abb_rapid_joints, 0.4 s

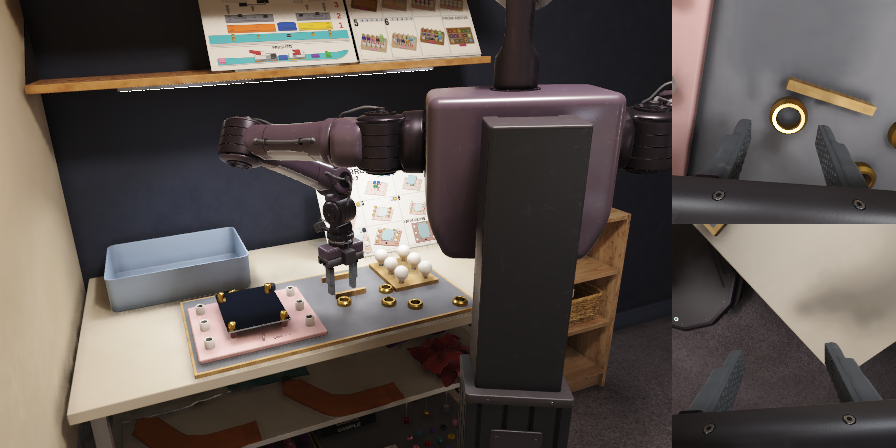R joints 95 38 -110 109 -73 -2 79, 427 -140 921, 0 0 -100, 99 -14 0, 69. L joints 88 77 -118 115 -62 -13 -13, 349 347 843, -1 0 -100, 66 -75 -1, 56. Torso joints 774. Base. Camera -868 169 1459, 93 14 -34, 14 -99 -4
T_ROB_R: MoveAbsJ [95.3,37.6,-109.9,109.5,-72.7,-1.5,79.1], vmax, fine, tool0;
T_ROB_R: g_MoveTo 69.2;
T_ROB_L: MoveAbsJ [87.6,76.7,-118.3,115.0,-62.2,-13.1,-13.4], vmax, fine, tool0;
T_ROB_L: g_MoveTo 55.8;
Set_torso [774.1];
Set_base [0.0,0.0,0.0];

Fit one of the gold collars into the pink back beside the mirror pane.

T_ROB_R: MoveAbsJ [95.3,37.6,-109.9,109.4,-72.7,-1.5,79.1], vmax, fine, tool0;
T_ROB_L: MoveAbsJ [87.3,75.8,-118.2,114.3,-61.7,-12.9,-14.6], vmax, fine, tool0;
T_ROB_L: g_MoveTo 58.8;
Set_base [0.1,0.0,0.0];
